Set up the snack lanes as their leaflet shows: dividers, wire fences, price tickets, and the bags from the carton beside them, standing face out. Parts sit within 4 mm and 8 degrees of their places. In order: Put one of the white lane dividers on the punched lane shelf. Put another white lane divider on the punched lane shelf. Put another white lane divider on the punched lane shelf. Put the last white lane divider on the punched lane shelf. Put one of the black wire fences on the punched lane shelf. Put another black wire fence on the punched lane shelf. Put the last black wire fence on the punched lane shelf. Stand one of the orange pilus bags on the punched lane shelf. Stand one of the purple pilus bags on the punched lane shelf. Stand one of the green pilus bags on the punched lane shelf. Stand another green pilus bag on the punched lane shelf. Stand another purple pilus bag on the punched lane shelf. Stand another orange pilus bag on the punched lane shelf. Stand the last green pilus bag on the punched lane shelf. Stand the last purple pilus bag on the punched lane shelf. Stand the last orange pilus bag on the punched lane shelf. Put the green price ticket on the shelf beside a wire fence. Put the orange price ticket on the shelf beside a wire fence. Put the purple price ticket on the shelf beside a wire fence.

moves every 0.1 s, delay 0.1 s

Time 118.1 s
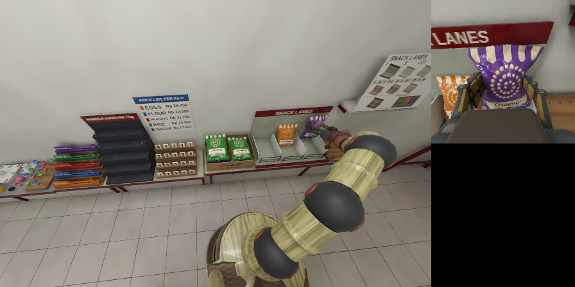C553 R673685428492538592600500508082e616593310 E494553

R498531500
R498527500
R498521503498501499500
R498516506494501499500
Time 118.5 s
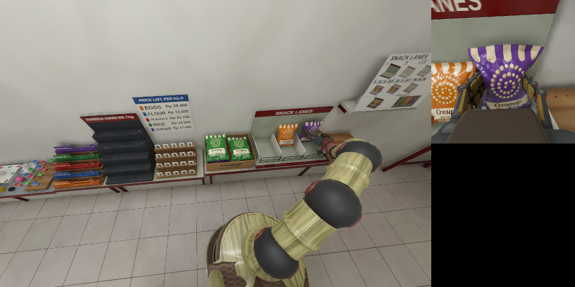C553 R672699429495535594600500505082e617604313 E494553

R498509509491500499500
R497506509490500499540
R498501505494501499540
R498499500498501500540
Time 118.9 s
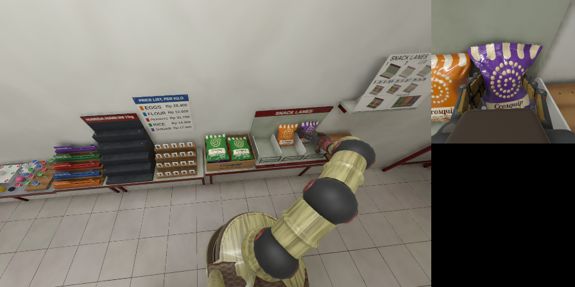C553 R672705433496543590600499505082e617605316 E494553

R499498498500500500540
R500497498500500500540
R499498499500500500540
R499497499500500500537
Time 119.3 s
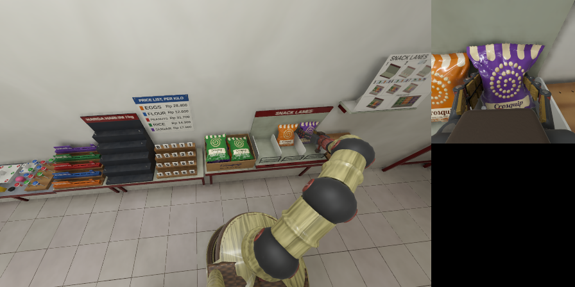C553 R672706433497547588600499504095e616604317 E494553

hold
R499497499
hold
hold
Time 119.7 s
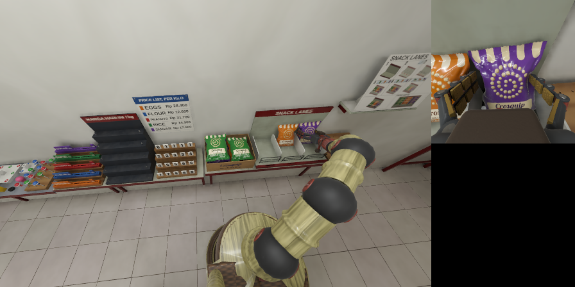C553 R672706433497547588600499504127e616604317 E494553

hold
hold
hold
hold
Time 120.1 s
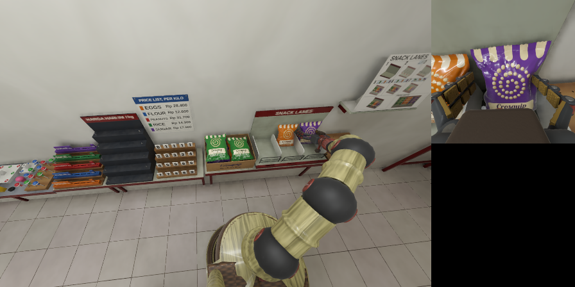C553 R672706434496547588600499504132e616604317 E494553

hold
R499497497
hold
hold
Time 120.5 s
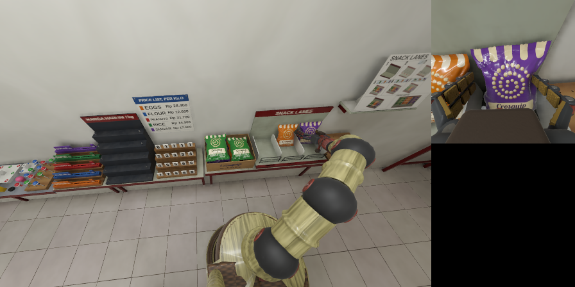C553 R672705433497547588600499504132e616604317 E494553

hold
hold
R502497485
R505495472
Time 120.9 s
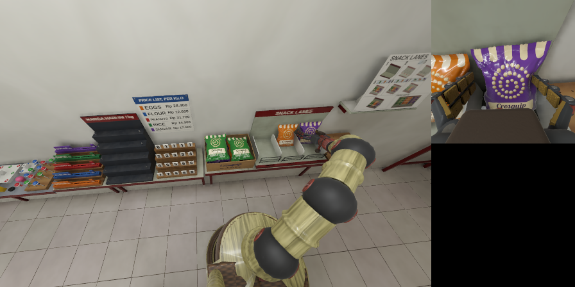C553 R672705433496547588600499505132e616604317 E494553

R504485464
R500474463
R493465466498499499500
R482463471496499500500
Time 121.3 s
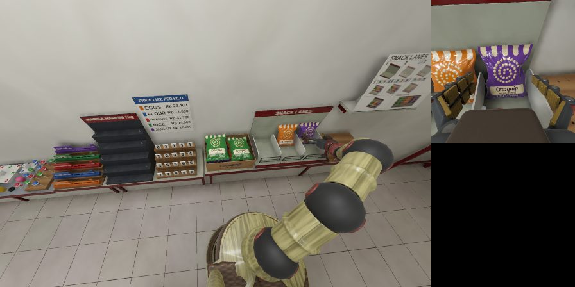C553 R673698418497547588600499504132e616596309 E494553

R467471477493499500500
R455481482490498500500
R448485484488498500500
R448486484488498501500
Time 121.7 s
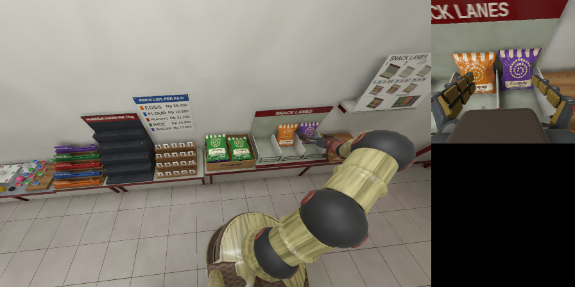C553 R661688410497555584600498505132e606578302 E494553

R448486484488498501500
R448486484488498500500
R448485484488498500500
R448485483488498501500
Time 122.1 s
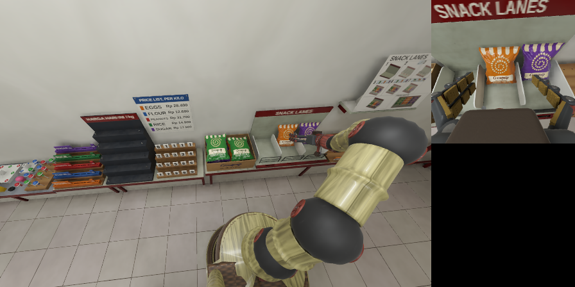C553 R637682402495570572600499507132e591562297 E494553

R448485484488498501500
R448486484487498500500
R447487485487498500500
R447487486488498501500
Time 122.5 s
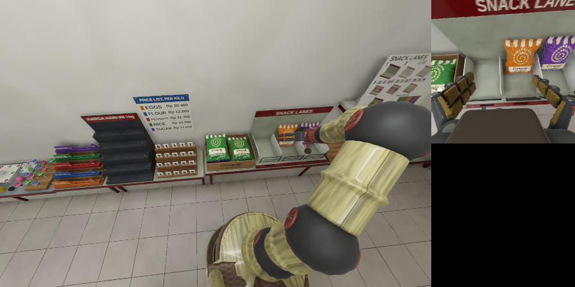C553 R615677395495581558600500509132e578549293 E494553

R447488487489498501500
R446490490489499500500
R444492493489499500500
R444494497490499500500
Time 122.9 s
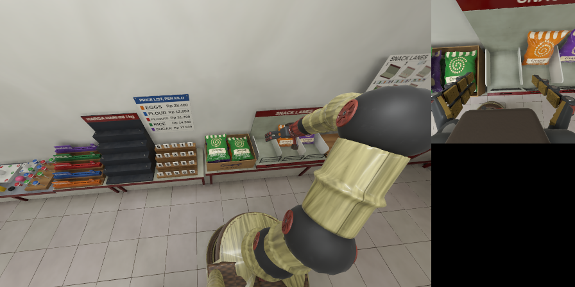C553 R593672391494589544600501510132e566540289 E494553

R444496500490499500500
R444497502491499500500
R445499504492499500500
R445500506492499500500
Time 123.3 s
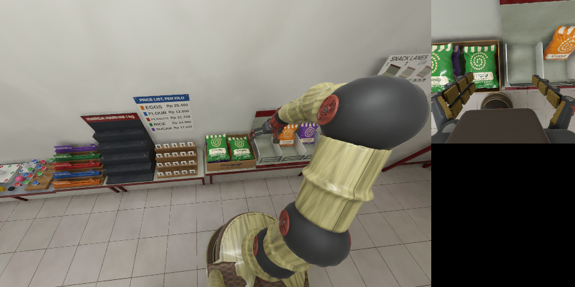C553 R570672391495595532599501510132e557537290 E494553

R445500506492499500500
R446500506492499500500
R446500506493500500500
R446500506493500499500
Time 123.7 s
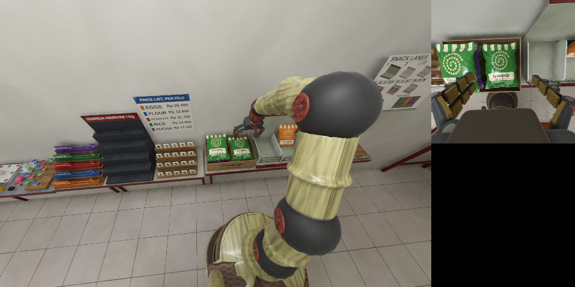C553 R546672394497598520599501510132e549539296 E494553

R446500506492499499500
R447500507492499500500
R448500507493499501500
R450500506493500500500
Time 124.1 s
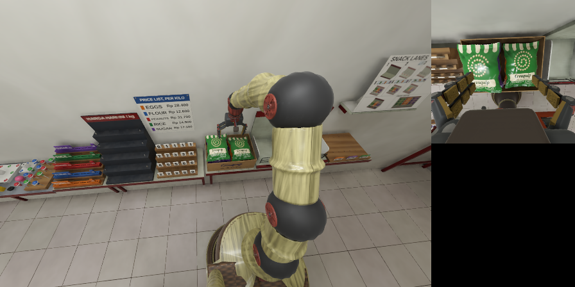C553 R523673397500600508599499511132e540543304 E494553

R457500504494500500500
R467500503496499501500
R483499501498500501500
R497498499499500501500
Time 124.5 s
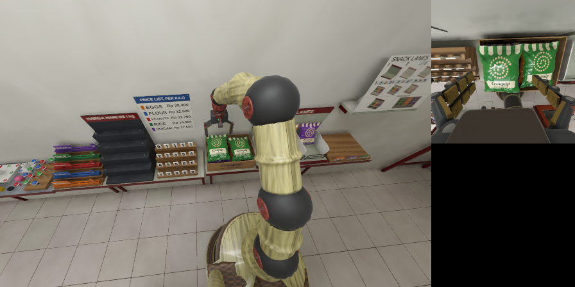C553 R506673399501600501599499511132e532548311 E494553

hold
hold
hold
R500499500
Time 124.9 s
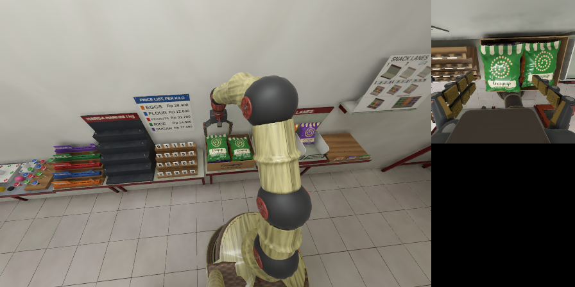C553 R506673399500600500599500511132e530549312 E494553

R500504500497500500500
R499513499491501499500
R498524500488501499500
R498531501489500499500
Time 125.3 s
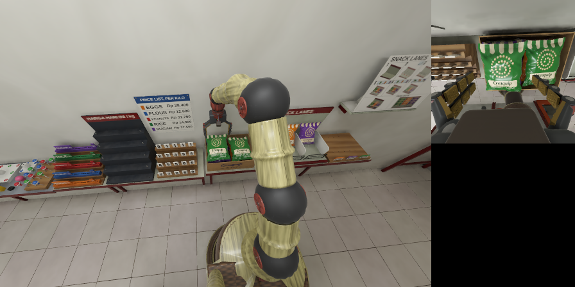C553 R505677399501600491599500510132e529552317 E494553

R499532499492500500500
R500529497496501500500
R501527497
R501526498
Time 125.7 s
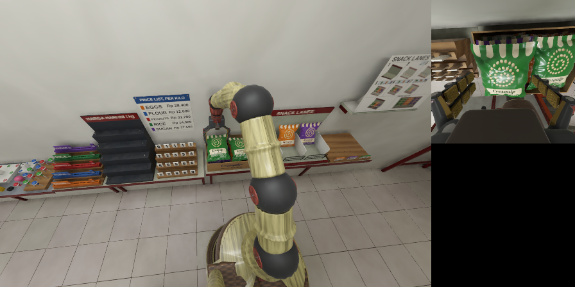C553 R504690398502598481600500510132e527563327 E494553

R501525499
R501524500
R502517499500500500490
R502505499500500500490
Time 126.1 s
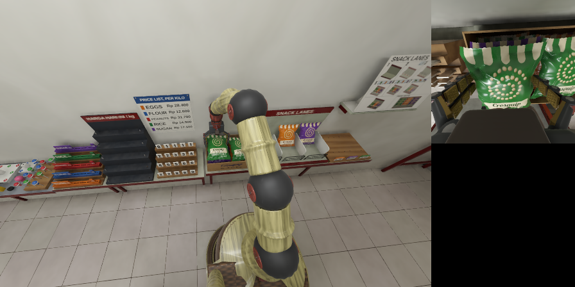C553 R504703399502598480600500510132e525569332 E494553

R501495500501500501475
R501493499
R501494498500500500463
R501496499
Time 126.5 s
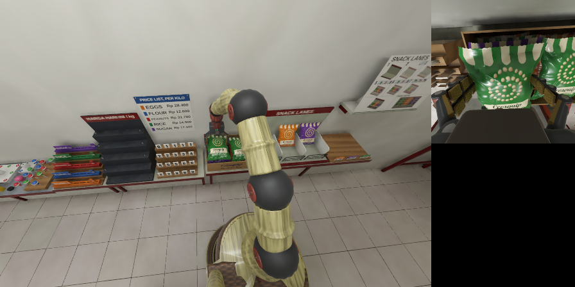C553 R504702399502598481600500510122e525569332 E494553

hold
R501498499
R501498499500500501490
R501498498500500501490
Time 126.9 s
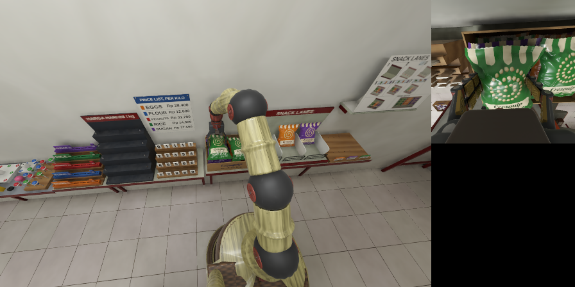C553 R504702399502598481600500510095e525569332 E494553

R501499498500500500490
R501499499501500500490
hold
hold
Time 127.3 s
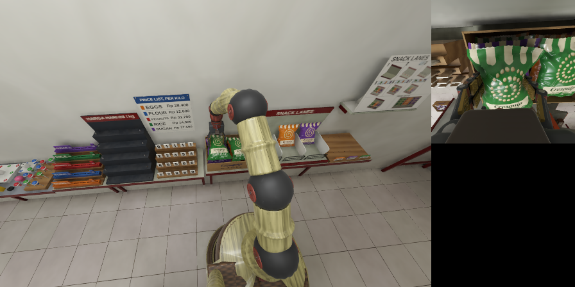C553 R504702399502598481600500510083e525569332 E494553

hold
hold
R501499499500500501496
R501499499500500500509
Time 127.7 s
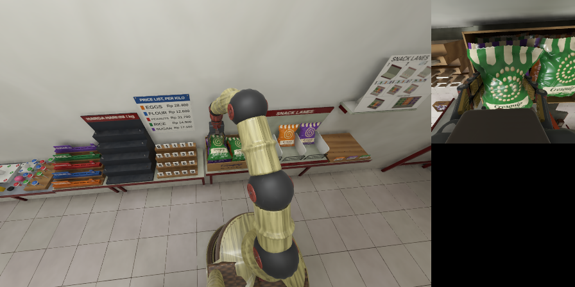C553 R504702399502598481600500510082e525568331 E494553

R501499498500500500500
hold
hold
R501499499
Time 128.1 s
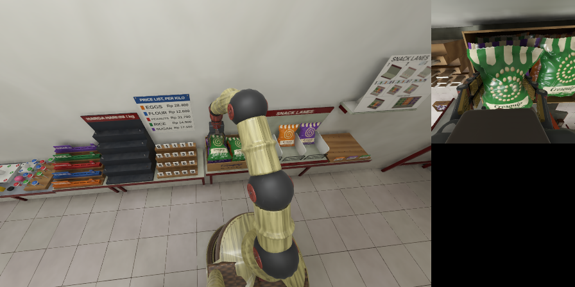C553 R504702399502598481600500510084e525568331 E494553

hold
R501492499
R501477499
R503463499
R507454497502500502500
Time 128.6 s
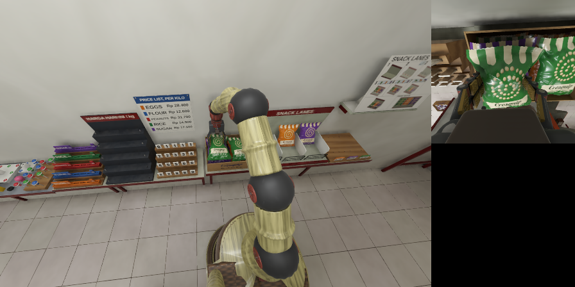C553 R504698398502598481600500510083e526566329 E494553

R515455495505501504500
R528463492509502506500
R538474489512502508500
R542482488514502509500
